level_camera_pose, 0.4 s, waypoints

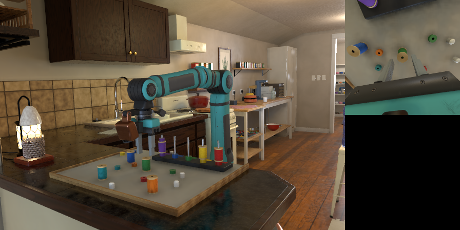R -107 252 1032, 0 100 0, 81 0 -59, 48. Camera 337, 0 12 99, 100 4 0
R473563508500600500581500441048

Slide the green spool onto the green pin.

R473572508500600500580500440048
